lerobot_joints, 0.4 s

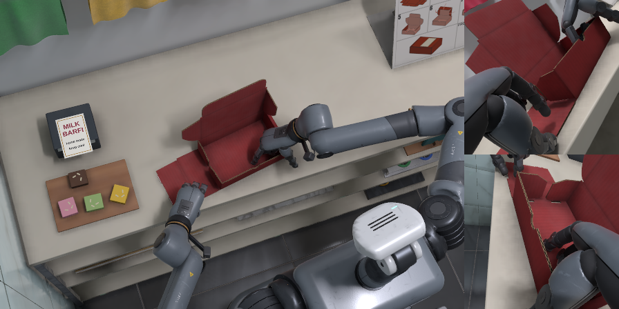R joints 60 61 -80 121 69 -43 27, 455 -38 22, -25 2 -97, 59 80 -14, 69, tips 17 -13 122, 28 100 125, 6 44 75, -13 40 67. L joints -17 73 -28 129 18 -5 30, 444 197 26, 35 -29 -89, -67 59 -46, 11, tips 17 -27 124, 25 -66 125, 6 -44 75, -13 -40 66. Torso joints 670. Base. Camera -21 435 1779, 29 -20 -94, -42 -91 6
{"right_j1.pos": 59.7, "right_j2.pos": 61.2, "right_j3.pos": -80.5, "right_j4.pos": 121.4, "right_j5.pos": 68.7, "right_j6.pos": -43.3, "right_j7.pos": 26.7, "right_grip.pos": 72, "right_thumb_x.pos": 17.4, "right_thumb_y.pos": -13.0, "right_thumb_z.pos": 121.9, "right_index_x.pos": 28.5, "right_index_y.pos": 100.3, "right_index_z.pos": 125.3, "right_middle_x.pos": 5.6, "right_middle_y.pos": 44.1, "right_middle_z.pos": 75.0, "right_ring_x.pos": -13.1, "right_ring_y.pos": 40.3, "right_ring_z.pos": 66.9, "left_j1.pos": -17.3, "left_j2.pos": 72.9, "left_j3.pos": -28.0, "left_j4.pos": 128.6, "left_j5.pos": 17.8, "left_j6.pos": -5.2, "left_j7.pos": 30.0, "left_grip.pos": 12, "left_thumb_x.pos": 16.6, "left_thumb_y.pos": -26.8, "left_thumb_z.pos": 123.6, "left_index_x.pos": 25.2, "left_index_y.pos": -65.8, "left_index_z.pos": 125.1, "left_middle_x.pos": 5.6, "left_middle_y.pos": -43.5, "left_middle_z.pos": 75.1, "left_ring_x.pos": -13.1, "left_ring_y.pos": -40.4, "left_ring_z.pos": 66.3, "t1.pos": 669.8, "forward.pos": 0.0, "left.pos": 0.0, "turn_left.pos": 0.0}

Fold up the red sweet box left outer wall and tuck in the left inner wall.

{"right_j1.pos": 60.9, "right_j2.pos": 57.8, "right_j3.pos": -82.5, "right_j4.pos": 117.9, "right_j5.pos": 71.1, "right_j6.pos": -47.7, "right_j7.pos": 26.2, "right_grip.pos": 56, "right_thumb_x.pos": 17.4, "right_thumb_y.pos": -13.1, "right_thumb_z.pos": 121.3, "right_index_x.pos": 27.5, "right_index_y.pos": 91.7, "right_index_z.pos": 127.0, "right_middle_x.pos": 5.6, "right_middle_y.pos": 44.0, "right_middle_z.pos": 74.2, "right_ring_x.pos": -13.1, "right_ring_y.pos": 40.2, "right_ring_z.pos": 67.0, "left_j1.pos": -15.3, "left_j2.pos": 72.8, "left_j3.pos": -29.6, "left_j4.pos": 127.4, "left_j5.pos": 18.4, "left_j6.pos": -5.2, "left_j7.pos": 30.0, "left_grip.pos": 13, "left_thumb_x.pos": 16.8, "left_thumb_y.pos": -25.7, "left_thumb_z.pos": 124.2, "left_index_x.pos": 24.8, "left_index_y.pos": -66.0, "left_index_z.pos": 125.1, "left_middle_x.pos": 5.6, "left_middle_y.pos": -43.6, "left_middle_z.pos": 75.4, "left_ring_x.pos": -13.3, "left_ring_y.pos": -40.8, "left_ring_z.pos": 66.7, "t1.pos": 668.2, "forward.pos": 0.0, "left.pos": 0.0, "turn_left.pos": 0.0}
